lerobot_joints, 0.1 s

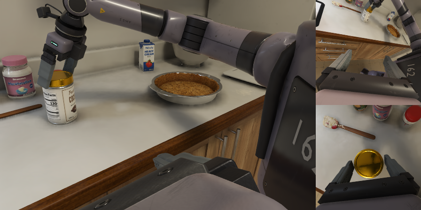R joints 91 60 -76 78 -104 83 28, 574 -450 1041, 42 -8 -91, -19 -98 0, 90. L joints 58 28 -25 140 -95 89 39, 309 44 1142, 23 -81 -54, -85 -44 30, 94. Torso joints 369. Camera 267 135 1261, 6 -90 -44, -100 -8 4
{"right_j1.pos": 91.0, "right_j2.pos": 59.9, "right_j3.pos": -75.7, "right_j4.pos": 77.7, "right_j5.pos": -104.5, "right_j6.pos": 82.7, "right_j7.pos": 27.9, "right_grip.pos": 96, "left_j1.pos": 58.0, "left_j2.pos": 28.0, "left_j3.pos": -24.6, "left_j4.pos": 139.8, "left_j5.pos": -95.4, "left_j6.pos": 88.8, "left_j7.pos": 38.7, "left_grip.pos": 100, "t1.pos": 369.1}

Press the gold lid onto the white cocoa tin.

{"right_j1.pos": 90.9, "right_j2.pos": 59.8, "right_j3.pos": -75.8, "right_j4.pos": 77.7, "right_j5.pos": -104.5, "right_j6.pos": 82.7, "right_j7.pos": 28.0, "right_grip.pos": 100, "left_j1.pos": 58.0, "left_j2.pos": 28.1, "left_j3.pos": -24.6, "left_j4.pos": 139.8, "left_j5.pos": -95.4, "left_j6.pos": 88.8, "left_j7.pos": 38.7, "left_grip.pos": 100, "t1.pos": 369.0}
